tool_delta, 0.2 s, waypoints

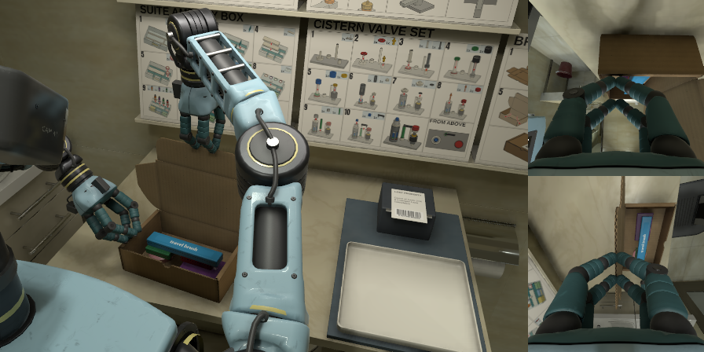R -104 422 761, 3 99 10, -37 10 -92, 0, tips 18 -5 131, 19 7 131, -19 7 131, -19 -6 131. L -262 598 696, 66 70 -26, 37 0 93, 0, tips 18 6 130, 19 -7 130, -19 -7 130, -19 6 130. Base. Camera 690, 1 55 84, 100 -2 0

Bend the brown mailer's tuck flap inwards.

R501514504499501500500t500505498i500493497m500493497r500507497 L503500504500500500500t500498500i500503499m500504499r500497498 B500500500
